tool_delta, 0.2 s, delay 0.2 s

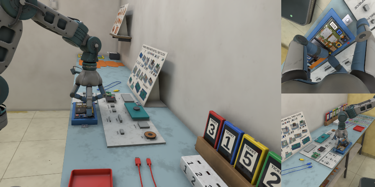R -195 345 811, 1 100 -4, 96 0 27, 6, tips 0 -12 128, 103 0 153, 0 12 128, -104 0 153. Camera 389, 3 31 95, 99 -11 0

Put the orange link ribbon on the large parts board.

R465599504500504504497t500501499i513500491m500498498r488500492
